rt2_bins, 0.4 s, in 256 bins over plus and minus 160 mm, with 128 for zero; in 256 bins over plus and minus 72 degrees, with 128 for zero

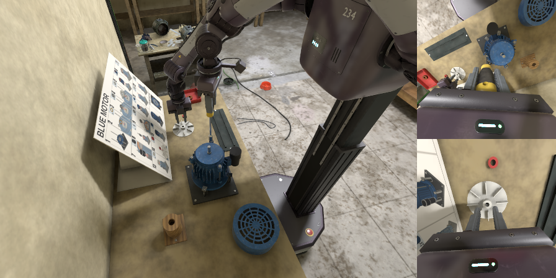R 534 -337 64, 1 1 -100, -100 1 -1, 26. L 445 -64 361, -1 1 -100, 49 87 1, 33. Base. Camera 577 473 821, -14 -65 -75, -97 25 -3

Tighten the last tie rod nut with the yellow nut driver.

0 128 128 128 128 128 128 195 131 130 128 127 128 37 255 128 128 128
